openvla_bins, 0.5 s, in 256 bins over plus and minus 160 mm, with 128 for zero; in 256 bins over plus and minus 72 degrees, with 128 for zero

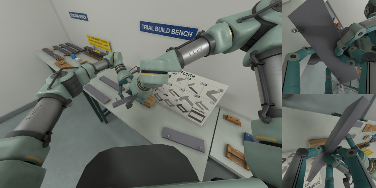R -29 2 477, -28 26 92, -44 -89 12, 12, tips 0 -19 145, 9 7 143, -9 7 143. L -40 10 509, 44 89 -13, 28 -27 -92, 84, tips 0 57 146, 39 -25 146, -40 -25 147. Base. Camera 621, 0 -70 -71

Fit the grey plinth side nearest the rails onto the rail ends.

128 128 128 128 128 128 0 128 128 128 129 128 129 127 128 129 128 128 128 128 128 128 214 128 142 128 148 118 127 110 118 127 128 128 128
